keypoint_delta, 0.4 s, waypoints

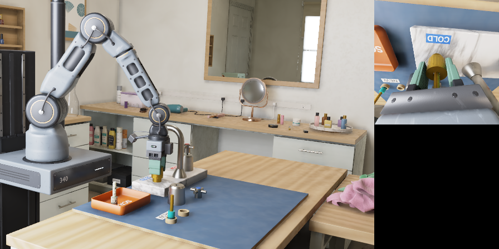R -81 385 1476, 0 100 0, 25 0 97, 39. Base. Camera 470, 1 15 99, 100 -5 0

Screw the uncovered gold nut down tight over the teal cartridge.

R500500499520500484484500518 B500500500
